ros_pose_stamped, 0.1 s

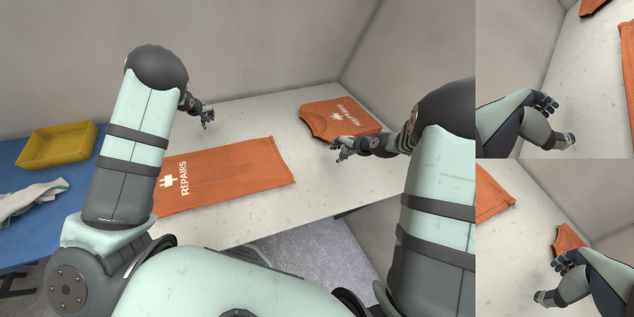R 571 -260 100, 0 -1 -100, 97 24 0, 49, tips 13 9 105, 18 70 105, 3 70 105, -11 70 102. L 607 286 98, -1 1 -100, -99 15 1, 49, tips 12 -9 104, 18 -70 105, 3 -70 105, -11 -71 102. Base. Head 15 56. Camera 124 18 607, 54 14 -83, 26 -97 0
right_pose: {position: {x: 0.5714, y: -0.2598, z: 0.0995}, orientation: {x: 0.615, y: 0.789, z: -0.003, w: 0.002}}
right_gripper: {position: 0.0485}
right_thumb: {thumb_x: 0.0129, thumb_y: 0.0087, thumb_z: 0.1048}
right_index: {index_x: 0.0176, index_y: 0.0697, index_z: 0.1053}
right_middle: {middle_x: 0.0034, middle_y: 0.0699, middle_z: 0.1054}
right_ring: {ring_x: -0.0106, ring_y: 0.0702, ring_z: 0.1022}
left_pose: {position: {x: 0.6068, y: 0.2860, z: 0.0982}, orientation: {x: -0.653, y: 0.757, z: 0.008, w: 0.000}}
left_gripper: {position: 0.0488}
left_thumb: {thumb_x: 0.0123, thumb_y: -0.0086, thumb_z: 0.1045}
left_index: {index_x: 0.0179, index_y: -0.0700, index_z: 0.1049}
left_middle: {middle_x: 0.0029, middle_y: -0.0700, middle_z: 0.1052}
left_ring: {ring_x: -0.0110, ring_y: -0.0705, ring_z: 0.1021}
base: {forward: 0.0000, left: 0.0000, turn_left: 0.000}
head: {pan: 0.261, tilt: 0.979}

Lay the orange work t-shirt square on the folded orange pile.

right_pose: {position: {x: 0.5538, y: -0.2326, z: 0.1018}, orientation: {x: 0.569, y: 0.822, z: -0.003, w: 0.002}}
right_gripper: {position: 0.0497}
right_thumb: {thumb_x: 0.0122, thumb_y: 0.0091, thumb_z: 0.1048}
right_index: {index_x: 0.0176, index_y: 0.0698, index_z: 0.1053}
right_middle: {middle_x: 0.0034, middle_y: 0.0707, middle_z: 0.1054}
right_ring: {ring_x: -0.0106, ring_y: 0.0703, ring_z: 0.1022}
left_pose: {position: {x: 0.5970, y: 0.2842, z: 0.0984}, orientation: {x: -0.633, y: 0.774, z: 0.008, w: 0.000}}
left_gripper: {position: 0.0491}
left_thumb: {thumb_x: 0.0124, thumb_y: -0.0086, thumb_z: 0.1045}
left_index: {index_x: 0.0179, index_y: -0.0702, index_z: 0.1049}
left_middle: {middle_x: 0.0029, middle_y: -0.0702, middle_z: 0.1053}
left_ring: {ring_x: -0.0109, ring_y: -0.0707, ring_z: 0.1021}
head: {pan: 0.260, tilt: 0.978}
